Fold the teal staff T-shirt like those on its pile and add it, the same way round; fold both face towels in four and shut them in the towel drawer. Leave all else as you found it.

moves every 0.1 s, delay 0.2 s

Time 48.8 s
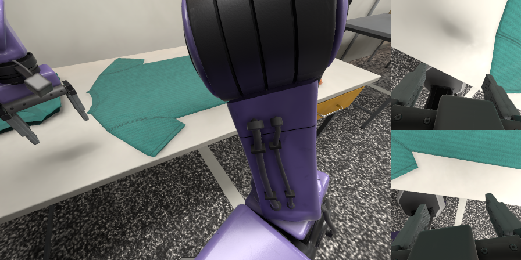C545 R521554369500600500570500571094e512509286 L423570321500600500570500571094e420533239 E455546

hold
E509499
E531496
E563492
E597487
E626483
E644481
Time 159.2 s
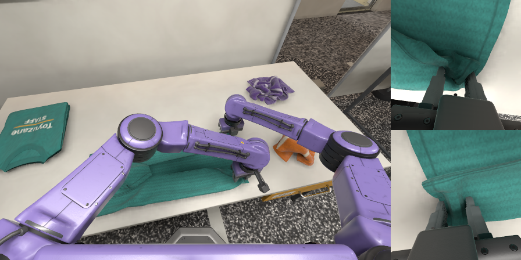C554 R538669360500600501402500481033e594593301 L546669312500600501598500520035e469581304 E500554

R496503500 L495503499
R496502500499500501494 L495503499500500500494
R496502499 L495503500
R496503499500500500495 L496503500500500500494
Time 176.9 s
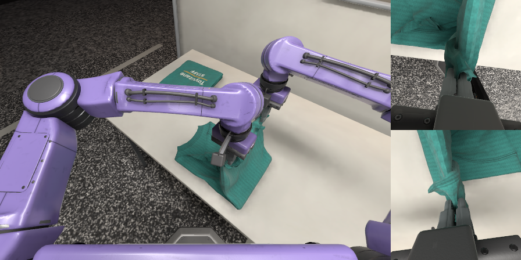C554 R554614344508599493424510564008e609558291 L523615307507600494576490436006e434561309 E500554

hold
hold
L500501499500500500500
hold
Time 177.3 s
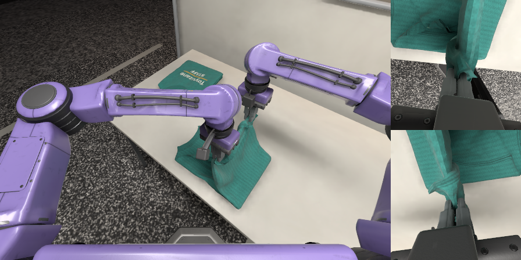C554 R549619348510599491424513564008e605559295 L518620311509599492576488436006e430564309 E500554

hold
hold
hold
L500499500
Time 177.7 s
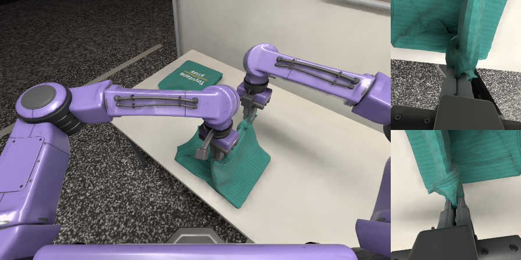C554 R549619349510599492424513564008e604559296 L518620311509599492576488436006e429565309 E500554

hold
hold
hold
R493507505499500499500e492507507 L494507505499500499500e493511500
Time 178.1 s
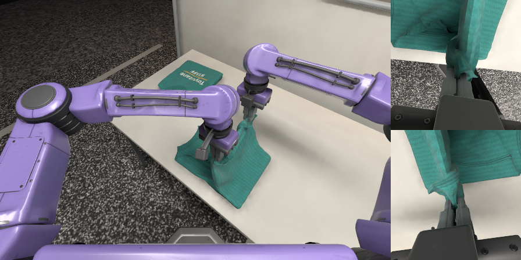C554 R549619349510599492424513564008e604559296 L518620311509599492576488436006e429565309 E500554

R487515511 L487515511498500498500
R481522516498500498500 L482522515498500497500
R479526518498500497500 L479525518498500497500
R479527518498500497500 L479527517498500497500
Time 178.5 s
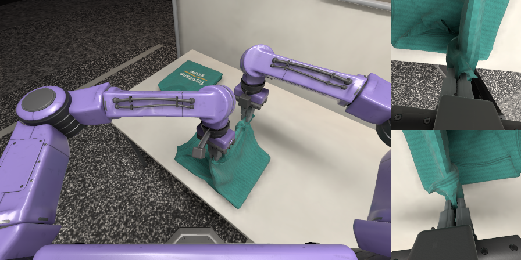C554 R546621351510599491424514564008e602561298 L516622313510599491576486436006e427567310 E500554

R479528516498500497500 L480527516498500497500e480522495
R481528516498500497500 L481527515498500497500e481525494
R481529516 L481528515498500498500
R481529516498500497500 L481529516498500498500
